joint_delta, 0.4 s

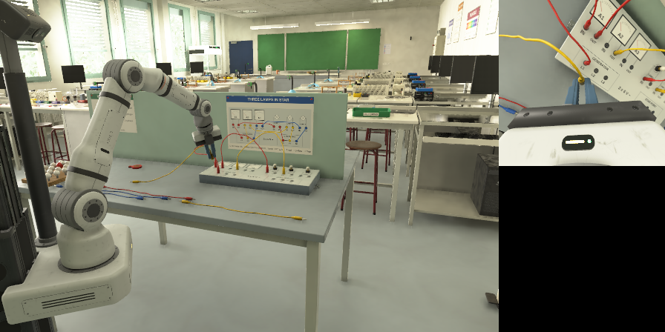R joints -42 26 92 5 44 -53, 516 426 139, 20 26 -95, 98 1 21, 11. Torso joints 432. Base. Camera 260 -1012 525, 27 92 -29, 96 -29 -3

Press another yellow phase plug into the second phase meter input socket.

R567588414751438409490 B500500500
